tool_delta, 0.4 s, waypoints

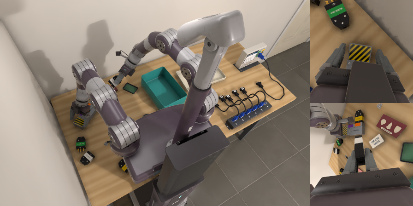R -142 1033 815, -53 79 -31, 22 49 85, 23. L -364 1200 633, -22 87 -44, -89 0 45, 85. Base. Camera 2044, 6 84 54, 100 -7 0

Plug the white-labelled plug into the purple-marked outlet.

R500500500500500500477 L493499512499500500500
